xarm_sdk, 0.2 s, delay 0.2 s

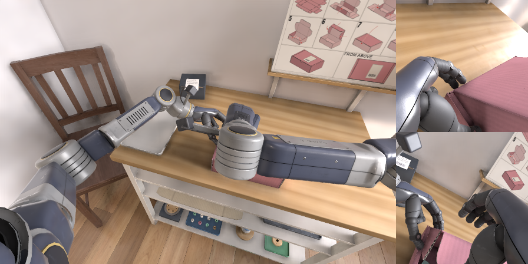R 493 10 961, 40 9 -91, 91 -16 39, 96, tips 15 -35 107, 21 85 125, 4 85 125, -13 83 122, -27 92 108. L 573 27 851, -44 -67 -60, -88 46 13, 67, tips 15 -6 125, 23 -87 125, 6 -87 125, -10 -41 66, -22 -39 59. Base. Head 12 46. Camera 113 17 1336, 68 14 -72, 21 -98 0
right.set_servo_cartesian([492.6, 9.9, 960.9, 156.9, -8.1, 83.7])
right.set_gripper_position(850)
right.move_thumb(15.4, -35.4, 106.9)
right.move_index(21.2, 85.4, 125.3)
right.move_middle(3.8, 84.8, 125.1)
right.move_ring(-12.6, 83.2, 121.7)
right.move_little(-27.4, 91.6, 108.2)
left.set_servo_cartesian([572.5, 27.2, 850.9, 167.8, -52.3, -107.8])
left.set_gripper_position(589)
left.move_thumb(15.2, -5.8, 124.5)
left.move_index(23.5, -87.2, 125.2)
left.move_middle(6.3, -87.5, 125.2)
left.move_ring(-9.8, -40.6, 66.4)
left.move_little(-21.6, -39.3, 59.5)
base.move(0.0, 0.0, 0.0)
head.move(11.9, 46.0)

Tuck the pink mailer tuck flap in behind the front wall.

right.set_servo_cartesian([493.2, 10.1, 955.3, 161.1, -8.0, 83.6])
right.move_thumb(15.4, -32.0, 110.3)
right.move_index(21.2, 76.3, 125.3)
right.move_middle(3.9, 75.9, 125.2)
right.move_ring(-12.6, 75.4, 121.6)
right.move_little(-27.4, 80.3, 109.2)
left.set_servo_cartesian([571.9, 26.5, 849.1, 168.2, -52.2, -108.0])
left.set_gripper_position(590)
left.move_thumb(13.2, -5.6, 124.3)
left.move_index(23.5, -86.3, 125.0)
left.move_middle(6.3, -88.1, 125.2)
left.move_ring(-9.8, -40.6, 66.6)
left.move_little(-21.3, -39.3, 59.0)
base.move(-0.1, 0.0, 0.0)
